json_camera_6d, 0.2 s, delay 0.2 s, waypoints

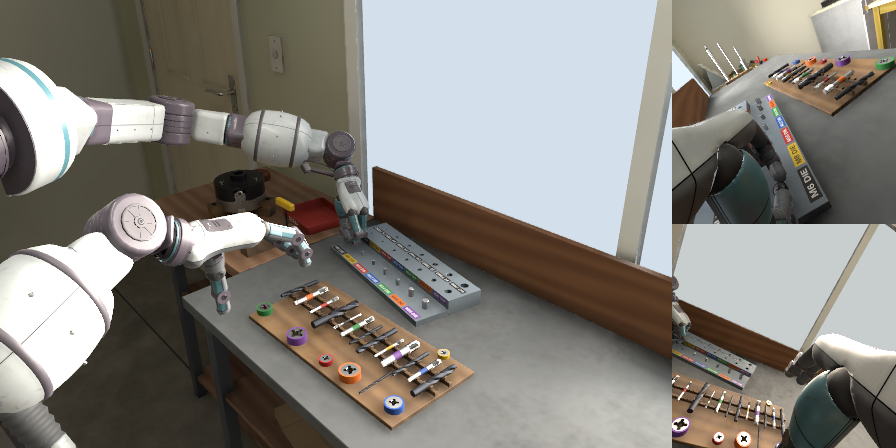R -119 86 996, 31 68 66, 81 -56 19, 119, tips 21 -14 152, 30 130 154, 6 130 154. L 40 49 1636, 2 96 29, -41 -26 87, 4, tips 24 -39 134, 27 -72 136, 9 -55 81. Base. Camera 790, -5 -90 -44
{"right": {"position": [-0.119, 0.086, 0.996], "rotation": [-0.498, -0.474, 0.726, 0.808, -0.556, 0.192], "gripper": 0.119, "thumb": [0.021, -0.014, 0.152], "index": [0.030, 0.130, 0.154], "middle": [0.006, 0.130, 0.154]}, "left": {"position": [0.040, 0.049, 1.636], "rotation": [-0.911, 0.135, -0.391, -0.413, -0.261, 0.872], "gripper": 0.004, "thumb": [0.024, -0.039, 0.134], "index": [0.027, -0.072, 0.136], "middle": [0.009, -0.055, 0.081]}, "base": [0.000, 0.000, 0.000]}

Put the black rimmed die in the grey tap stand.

{"right": {"position": [-0.119, 0.086, 0.996], "rotation": [-0.491, -0.477, 0.729, 0.812, -0.553, 0.185], "gripper": 0.119, "thumb": [0.021, -0.014, 0.152], "index": [0.030, 0.130, 0.154], "middle": [0.006, 0.130, 0.155]}, "left": {"position": [0.040, 0.053, 1.638], "rotation": [-0.910, 0.135, -0.391, -0.413, -0.261, 0.872], "gripper": 0.000, "thumb": [0.025, -0.043, 0.132], "index": [0.027, -0.068, 0.134], "middle": [0.009, -0.055, 0.082]}, "base": [0.001, 0.000, 0.001]}
